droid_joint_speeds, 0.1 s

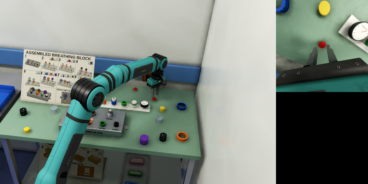R joints 47 29 72 0 78 -77, 663 -640 844, 0 0 -100, -50 87 0, 30. Base. Camera -713 -251 1845, 80 -17 -57, -16 -98 5

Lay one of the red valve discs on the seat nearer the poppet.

[0.00, 0.00, 0.05, 0.00, -0.05, 0.00, 0.73, 0.000, 0.000, 0.00]
